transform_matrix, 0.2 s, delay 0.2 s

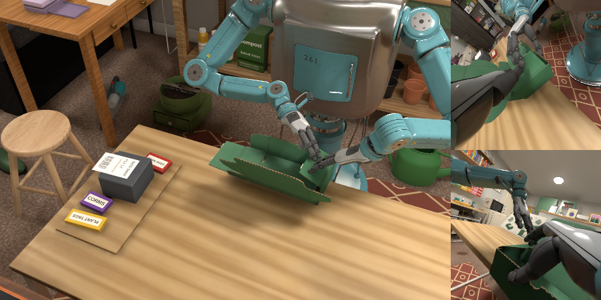R 413 58 799, 31 62 -72, 76 30 58, 75, tips 15 2 125, 21 92 125, 5 92 126. L 496 180 813, 1 17 -99, 3 99 17, 29, tips 55 -104 74, 27 -143 97, 4 -153 103. Base. Camera 1398 247 1728, -66 -32 -68, -42 91 -2
right matrix: -0.575 0.758 0.308 0.413 0.725 0.298 0.621 0.058 0.379 0.580 -0.721 0.799; gripper: 0.075; thumb: 0.015 0.002 0.125; index: 0.021 0.092 0.125; middle: 0.005 0.092 0.126
left matrix: -1.000 0.029 0.010 0.496 0.030 0.986 0.166 0.180 -0.005 0.166 -0.986 0.813; gripper: 0.029; thumb: 0.055 -0.104 0.074; index: 0.027 -0.143 0.097; middle: 0.004 -0.153 0.103
base: 0.000 0.000 0.000

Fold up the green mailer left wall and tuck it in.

right matrix: -0.575 0.758 0.307 0.413 0.725 0.298 0.621 0.058 0.379 0.580 -0.721 0.799; middle: 0.004 0.091 0.125
left matrix: -1.000 0.028 0.012 0.495 0.029 0.986 0.163 0.190 -0.007 0.163 -0.987 0.812; gripper: 0.027; middle: 0.004 -0.151 0.105
